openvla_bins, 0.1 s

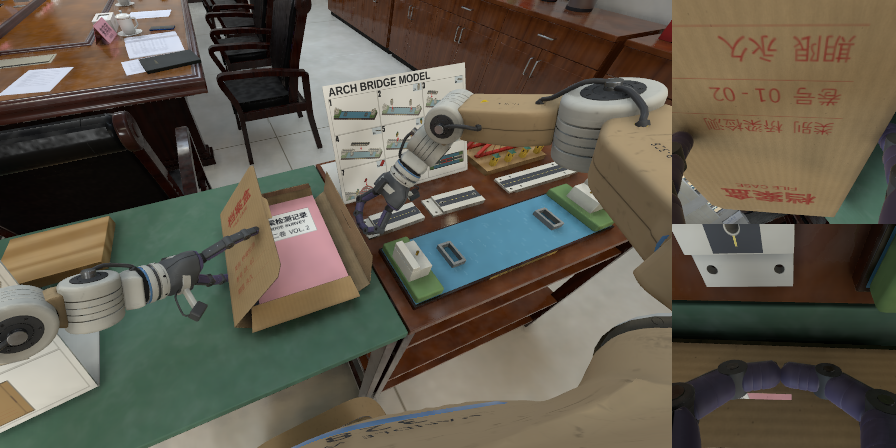R 55 8 663, -54 69 48, 35 70 -62, 0, tips 0 -10 130, 0 5 131. L -199 66 577, 56 -16 81, -52 69 50, 126, tips 0 75 146, 0 -74 147. Base. Head -23 49. Camera 561, 0 -66 -75

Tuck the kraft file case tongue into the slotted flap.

125 135 134 128 128 128 0 128 130 128 128 128 128 128 128 128 128 128 128 255 128 128 128 128 128 128 128 128 128 128 128
